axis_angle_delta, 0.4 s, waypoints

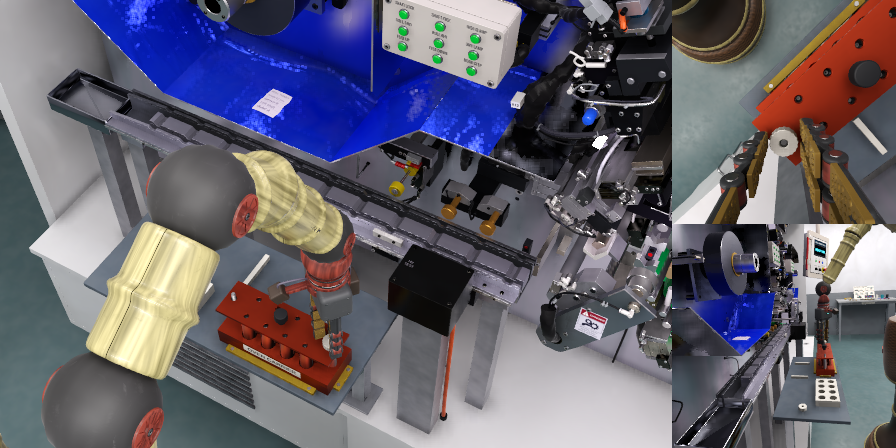R 502 168 118, 0 0 -100, 41 91 -1, 34. Base. Camera -29 -457 1428, 42 47 -78, 73 -68 -2

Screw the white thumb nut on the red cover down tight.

position: 0.1 -0.1 0.0; rotation: 0.01 0.01 1.00 55.5
base: 0.0 0.0 0.0
